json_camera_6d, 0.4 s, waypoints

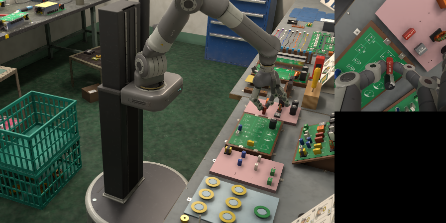R 432 -28 1676, 6 85 52, 94 -22 25, 9, tips 0 -18 175, 30 108 171, 0 14 178, -30 100 174. Base. Camera 881, 3 -87 -49
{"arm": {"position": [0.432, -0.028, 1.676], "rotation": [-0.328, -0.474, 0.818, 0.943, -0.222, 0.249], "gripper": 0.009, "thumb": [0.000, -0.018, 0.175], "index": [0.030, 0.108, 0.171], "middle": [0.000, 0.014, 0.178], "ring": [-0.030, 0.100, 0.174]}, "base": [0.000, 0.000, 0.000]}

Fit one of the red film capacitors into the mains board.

{"arm": {"position": [0.400, 0.012, 1.612], "rotation": [-0.715, -0.360, 0.599, 0.698, -0.415, 0.584], "gripper": 0.000, "thumb": [0.000, -0.010, 0.173], "index": [0.030, 0.101, 0.174], "middle": [0.000, 0.001, 0.173], "ring": [-0.030, 0.097, 0.175]}, "base": [0.000, 0.000, 0.000]}
